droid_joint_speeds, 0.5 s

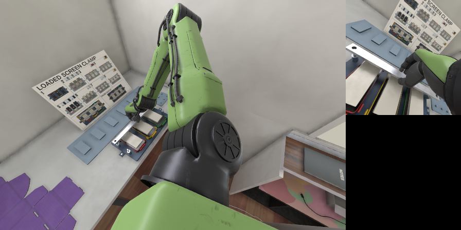R joints -56 116 119 -35 125, 425 -379 79, 1 1 -100, 98 -19 1, 17, tips 14 31 124, 24 63 125, 6 63 125, -10 43 56. Torso joints 717. Base. Head -68 53. Camera 78 -70 665, 23 -56 -79, -93 -37 0

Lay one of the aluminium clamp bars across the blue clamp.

[0.00, 0.00, 0.00, 0.00, 0.00, 0.98, 0.000, 0.000, 0.000, 0.000, 0.000, 0.000, 0.000, 0.000, 0.000, 0.000, 0.000, 0.000, -0.015, 0.000, 0.000, 0.000, 0.00, 0.00]
